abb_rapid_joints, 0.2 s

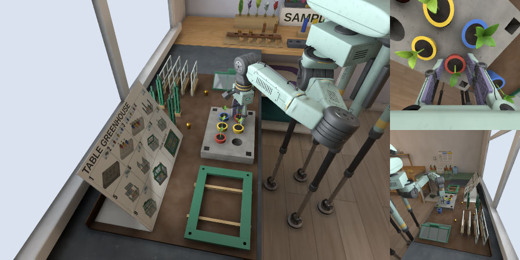R joints -63 97 73 141 -107 -95 101, 516 -43 66, 0 1 -100, 0 -100 -1, 48. Torso joints 619. Base. Camera 939 649 750, -22 -69 -69, -94 33 -2
MoveAbsJ [-63.0,97.4,73.5,140.8,-107.4,-94.8,100.6], vmax, fine, tool0;
g_MoveTo 47.8;
Set_torso [618.6];
Set_base [0.0,0.0,0.0];

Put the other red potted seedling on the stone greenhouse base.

MoveAbsJ [-63.2,97.2,73.3,140.9,-107.4,-94.7,100.7], vmax, fine, tool0;
g_MoveTo 51.2;
Set_base [0.1,0.0,0.0];
